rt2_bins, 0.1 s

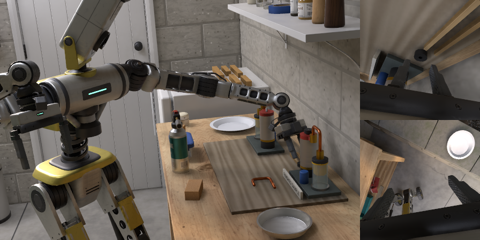R 339 -360 346, 22 -1 -97, -9 -100 -1, 110. L 511 586 62, 48 -20 -86, 38 92 0, 40. Base. Camera 1368 -1006 772, -64 71 -29, 75 65 -8

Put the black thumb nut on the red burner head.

0 128 128 128 128 128 128 0 129 127 121 128 128 128 162 128 128 128
